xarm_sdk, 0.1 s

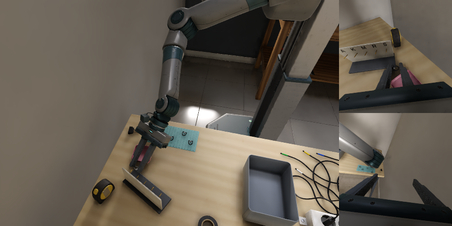R 509 22 442, 46 78 -43, 88 -36 30, 128. L 564 682 17, 35 63 -69, 87 -49 0, 28. Camera 362 1061 739, 13 -68 -72, -98 -18 -1
right.set_servo_cartesian([508.7, 22.3, 442.4, 144.7, -58.3, 98.9])
right.set_gripper_position(850)
left.set_servo_cartesian([564.1, 682.5, 17.0, 179.9, -46.1, 60.7])
left.set_gripper_position(183)

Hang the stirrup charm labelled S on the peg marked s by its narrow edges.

right.set_servo_cartesian([509.0, 22.6, 442.1, 144.6, -58.3, 99.0])
left.set_servo_cartesian([564.2, 682.5, 15.9, 179.8, -46.1, 60.7])
left.set_gripper_position(156)
